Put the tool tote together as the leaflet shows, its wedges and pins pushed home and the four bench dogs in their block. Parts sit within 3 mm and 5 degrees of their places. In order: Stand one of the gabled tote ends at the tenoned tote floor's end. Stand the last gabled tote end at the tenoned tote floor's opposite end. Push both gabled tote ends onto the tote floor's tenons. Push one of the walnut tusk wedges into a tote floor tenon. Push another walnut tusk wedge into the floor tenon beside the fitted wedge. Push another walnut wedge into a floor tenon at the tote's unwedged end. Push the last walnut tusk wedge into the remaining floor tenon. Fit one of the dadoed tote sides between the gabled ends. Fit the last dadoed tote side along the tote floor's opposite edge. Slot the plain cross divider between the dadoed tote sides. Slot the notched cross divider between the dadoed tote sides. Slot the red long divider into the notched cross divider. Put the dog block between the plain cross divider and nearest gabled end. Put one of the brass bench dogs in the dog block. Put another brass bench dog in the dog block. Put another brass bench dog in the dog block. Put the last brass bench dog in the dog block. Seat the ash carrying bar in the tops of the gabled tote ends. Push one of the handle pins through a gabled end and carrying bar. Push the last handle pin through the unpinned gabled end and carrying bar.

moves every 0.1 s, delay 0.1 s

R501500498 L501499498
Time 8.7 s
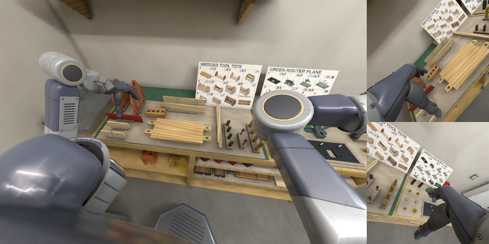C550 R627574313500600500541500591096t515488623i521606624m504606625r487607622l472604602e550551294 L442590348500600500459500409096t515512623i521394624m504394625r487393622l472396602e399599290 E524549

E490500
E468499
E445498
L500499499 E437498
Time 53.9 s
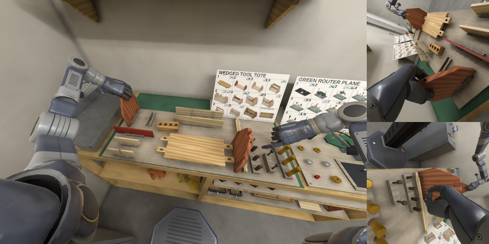C549 R603619327497587549407516466000t533578594i529610621m505540564r490537559l478538554e623589242 L416612392508588546403495525016t515468625i521437626m504436625r488439622l472431610e403577306 E509549

Li500500499m500504500r500505500l500506500
Lm500505500r500505500l500506500
Lt500499500m500505500r500501500l500506500
Lt500499500i500499500m500505500r500499500l500506500
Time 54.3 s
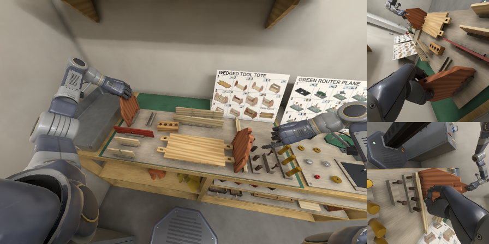C549 R603619327497587549407516466000t533578594i529610621m505540564r490537559l478538554e623589242 L416612392508588546403495525014t515469624i521438625m504441625r487444622l472439610e403577306 E509549

Lt501493498i500502500m500500499r500500499l500502500
Lt501486496i499505499m501501499r500502499
Lt502481494i499508498m501503498
Lt501483495m501505498
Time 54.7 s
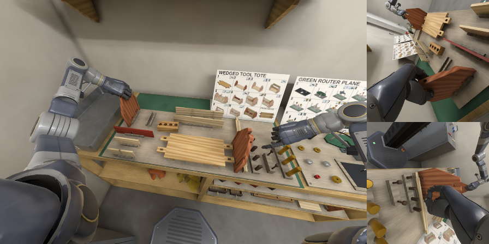C549 R603619327497587549407516466000t533578594i529610621m505540564r490537559l478538554e623589242 L416612392508588546403495525012t515468624i521439625m504441625r487443622l472443610e403577306 E509549

Li500507498m500506498r501503499l500501499
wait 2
L500488498m500506497
L500475498
L501462497e498478503
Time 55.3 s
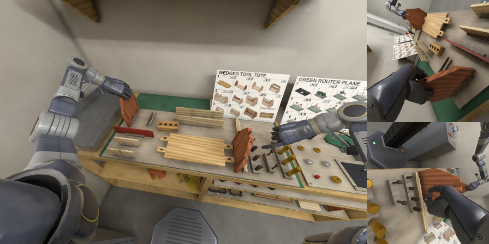C549 R603619327497587549407516466000t533578594i529610621m505540564r490537559l478538554e623589242 L416610392507588546403495525011t516467624i521439625m504441626r488443622l472444609e403576306 E509549

L503455494
L510463485
L518477475
L524489466
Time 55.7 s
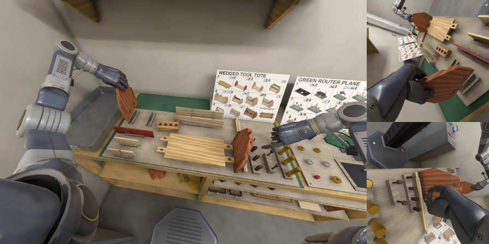C549 R603619327497587549407516466000t533578594i529610621m505540564r490537559l478538554e623590242 L418594390507588546403495525011t516466624i521439625m504442625r488444621l472444609e400570305 E509549

L528494460t499484495i500509497
L530497458e486524476
L530498458e489520478
L531498458e493519481
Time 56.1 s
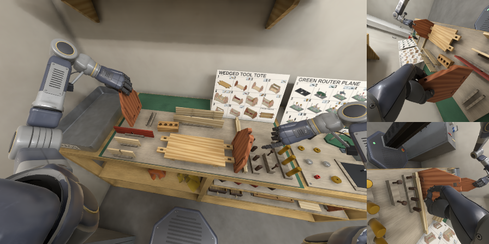C549 R603619327497587549407516466000t533578594i529610621m505540564r490537559l478538554e624589242 L430591374507588547403494525011t516466624i521439625m504442625r488444621l472444609e393580295 E509549

L532498458e496518484
L533500459e498516487
L534501461e499514489
L535502462t498484494
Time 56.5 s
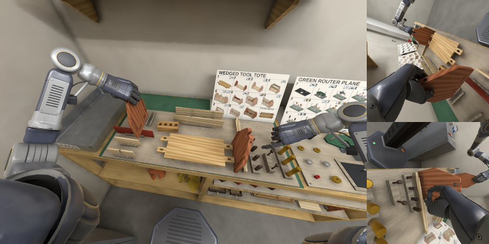C549 R603619327497587549407516466000t533578594i529610621m505540564r490537559l478538554e623589242 L444591356507588547403494525011t516466624i522439625m504442625r488444621l472444609e390588287 E509549

L535503464
L531506468
L525512474
L515524485e504518489
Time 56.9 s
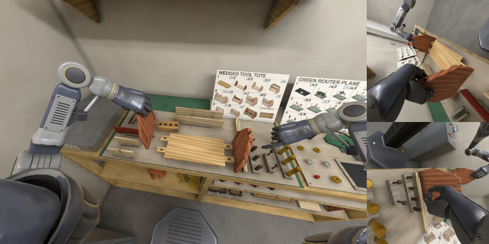C549 R603619327497587549407516466000t533578594i529610621m505540564r490537559l478538554e623589242 L459593341507588547403494525011t516466624i522439625m504442625r488444621l472444609e391594284 E509549

L506534494e505523483
L501531498e506522484
L499523498e505516488
L499512498
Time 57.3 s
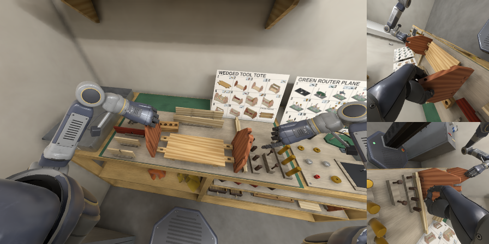C549 R603619327497587549407516466000t533578594i529610621m505540564r490537559l478538554e623589242 L463606337507588546403495525011t516466624i522439625m504442625r488444621l472444609e394603278 E509549

hold
hold
Lt497484494r500501500
hold
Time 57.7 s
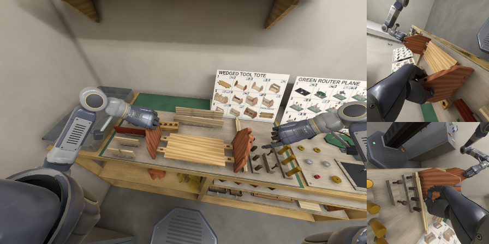C549 R603619327497587549407516466000t533578594i529610621m505540564r490537559l478538554e623589242 L463609337507588546403495525011t516466624i522439625m504442625r488444621l472444609e394605276 E509549

hold
Li499508497r500503499
L499498499
hold
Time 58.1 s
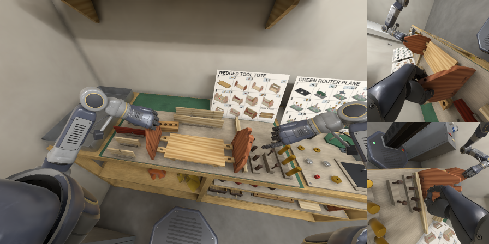C549 R603619327497587549407516466000t533578594i529610621m505540564r490537559l478538554e623589242 L463609337508588546403495525011t515466624i521439625m504442625r488444622l472444609e394605276 E509549

hold
hold
L502503499500502500500
L504506499500504501500
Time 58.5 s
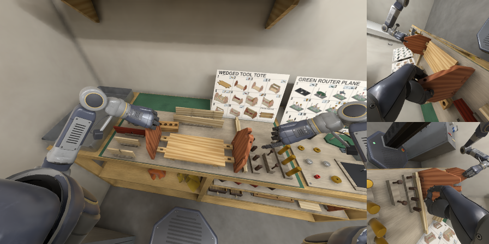C549 R603619327497587549407516466000t533578594i529610621m505540564r490537559l478538554e623589242 L463609337507588546403495525011t515466624i521439625m504442625r487444622l472444609e394605276 E509549

L503505499
L501503499
L500502498
L499500498
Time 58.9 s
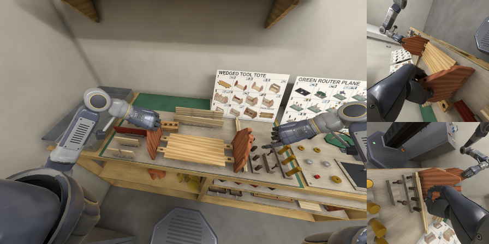C549 R603619327497587549407516466000t533578594i529610621m505540564r490537559l478538554e623589242 L464611338508588546404494529011t515466624i521439625m504442625r488444622l472444609e395606277 E509549

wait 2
L500500499t498488496i500506498m501505498r500502499
Lt499496499i500502499m500502499r500501500
Lt500501500i500499500m500499500r500499500l500499500
Lt500502500i500498500m500498500r500497500l500498500
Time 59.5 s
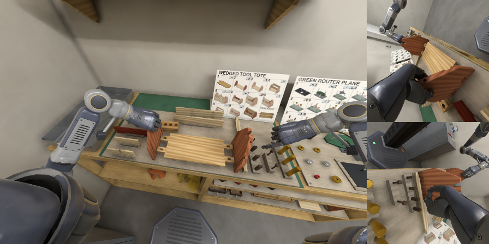C549 R603619327497587549407516466000t533578594i529610621m505540564r490537559l478538554e623589243 L464612337508588546404494529012t515468624i521439625m504442625r487444622l472444609e395606277 E509549

Lt500503500i500496500m500496500r500496500l500496500
Lt500504500i500496500m500495500r500495500l500495500
Lt500511500i500488501m500487500r500488500l500483500
Lt500510500i500491501m500488500l500485501
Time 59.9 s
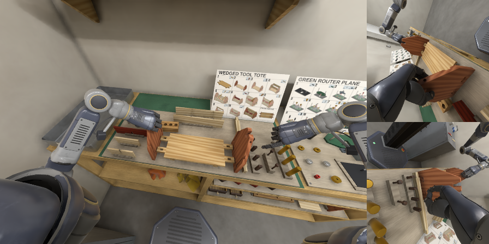C549 R603619327497587549407516466000t533578594i529610621m505540564r490537559l478538554e623589243 L464612337508588546404494529021t515471624i521435625m504437625r487439622l472439609e395606277 E509549

L499499499i500493500r500490500l500488500
Lr500493500l501495500
hold
hold
